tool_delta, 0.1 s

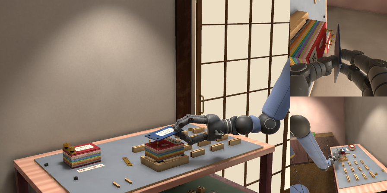R 123 408 1336, -100 4 -6, -4 -99 -9, 0, tips 0 -11 176, 15 10 177, -15 9 178. Base. Camera 552, 0 20 98, 100 2 0

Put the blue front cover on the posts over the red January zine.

R500497500498500496500t500520490i500484493m500482491 B500500500
